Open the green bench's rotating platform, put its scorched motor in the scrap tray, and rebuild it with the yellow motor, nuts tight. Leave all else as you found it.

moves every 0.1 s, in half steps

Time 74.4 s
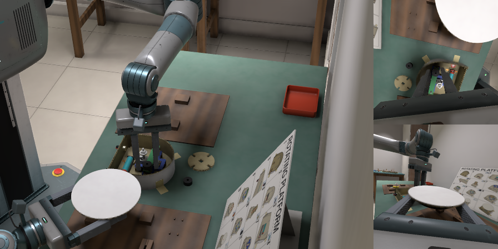C539 R451748495582500557557500418114e315724473 L468762534500600500400500496034e492689616

R501496502498500501497 L499498503500508500500
R499496503500500500497 L500498504498438501500
R499498503500500500497 L500498504500386500500
R499498503500500500497 L500498504500360500500
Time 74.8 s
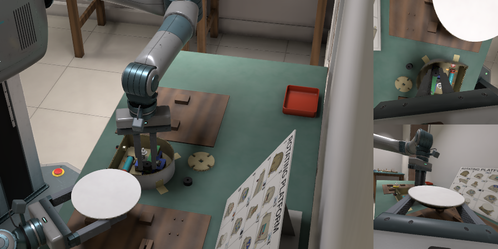C539 R451748495582500557557500418114e315724473 L469762534500600500402500481023e492689616

R499498503500500500497 L499498503500350500500
R499498503500500500497 L497498504500348500500
R499498503500500500497 L497498504500348500500
R499496503500500500497 L497498504500348500500
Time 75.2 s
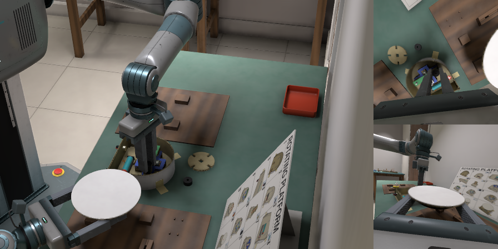C539 R451748495582500557557500418114e315724473 L469762534500600500448500414023e492688616

R499496503500500500497 L497498504500348500500
R499496503500500500497 L497498504500348500500
R499498503499500498497 L497498504500348500500
R499498503499500498497 L496498502498348501500e498494496
